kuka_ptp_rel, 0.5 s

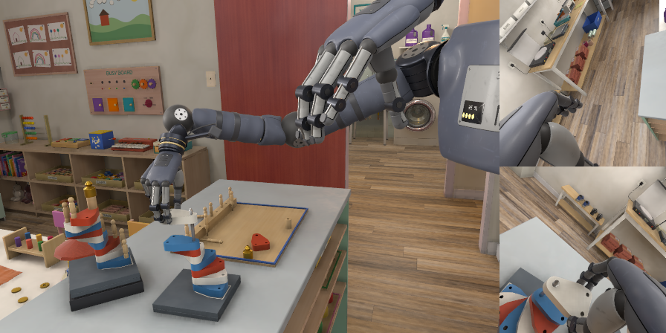R joints 57 31 -27 53 70 -80 -53, 675 -310 213, 0 0 -100, 59 81 0, 43, tips 15 17 124, 24 76 125, 6 75 125, -11 43 55, -22 42 51. L joints 97 47 -67 114 72 -98 61, 519 179 466, 0 0 -100, -100 0 0, 96, tips 15 12 123, 21 -106 124, 4 -106 125, -13 -107 122, -28 -104 102. Torso joints 794. Base. Camera 760 546 541, -30 -92 -26, -95 32 -5

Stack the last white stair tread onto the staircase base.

R: PTP_REL {A1 -2.71, A2 -1.43, A3 0.20, A4 -3.57, A5 -0.26, A6 3.98, A7 -3.99}
R: GRIP(28.9)
R: SET_thumb({thumb_x -3.5, thumb_y -31.5, thumb_z 14.2})
R: SET_index({index_x 1.6, index_y 17.8, index_z 5.0})
R: SET_middle({middle_x 0.8, middle_y 15.2, middle_z 6.3})
L: PTP_REL {A1 0.01, A2 0.07, A3 0.03, A4 0.10, A5 0.03, A6 -0.01, A7 0.03}
